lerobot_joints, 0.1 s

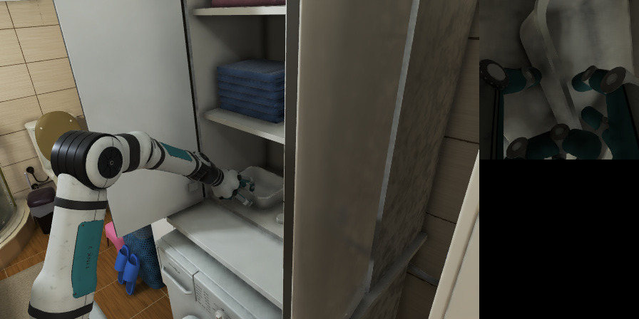R joints -24 21 102 -53 23 142, 716 208 40, 71 -3 -71, 19 -96 22, 64, tips 0 -43 146, 33 -10 146, 20 28 146, -25 34 147, 20 7 93. Torso joints 546. Camera 49 -522 660, 60 67 -44, 72 -69 -5
{"j1.pos": -24.1, "j2.pos": 21.4, "j3.pos": 102.3, "j4.pos": -53.3, "j5.pos": 22.9, "j6.pos": 141.9, "grip.pos": 40, "thumb_x.pos": 0.0, "thumb_y.pos": -42.8, "thumb_z.pos": 146.4, "index_x.pos": 33.2, "index_y.pos": -10.4, "index_z.pos": 146.4, "middle_x.pos": 20.1, "middle_y.pos": 27.7, "middle_z.pos": 146.4, "ring_x.pos": -25.2, "ring_y.pos": 34.4, "ring_z.pos": 146.5, "little_x.pos": 19.9, "little_y.pos": 6.7, "little_z.pos": 93.2, "t1.pos": 546.3}

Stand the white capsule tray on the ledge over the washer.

{"j1.pos": -24.1, "j2.pos": 21.4, "j3.pos": 102.3, "j4.pos": -53.4, "j5.pos": 22.9, "j6.pos": 141.9, "grip.pos": 38, "thumb_x.pos": 0.0, "thumb_y.pos": -37.3, "thumb_z.pos": 146.4, "index_x.pos": 28.3, "index_y.pos": -8.9, "index_z.pos": 146.4, "middle_x.pos": 17.1, "middle_y.pos": 23.8, "middle_z.pos": 146.9, "ring_x.pos": -21.7, "ring_y.pos": 30.0, "ring_z.pos": 146.5, "little_x.pos": 19.8, "little_y.pos": 6.7, "little_z.pos": 93.2, "t1.pos": 546.3}
